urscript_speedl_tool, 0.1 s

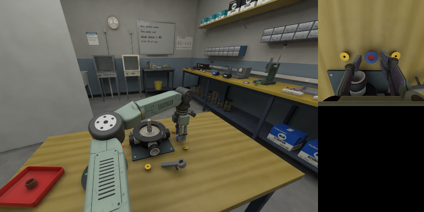R 119 427 513, 0 100 0, 29 0 -96, 50. Base. Camera 468, 0 43 90, 100 0 0

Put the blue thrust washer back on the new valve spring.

speedl(in_tool([-0.002, -0.004, 0.008, 0.00, 0.00, 0.00]), a=5)
rq_move(148)
set_base([0.000, 0.000, 0.00])
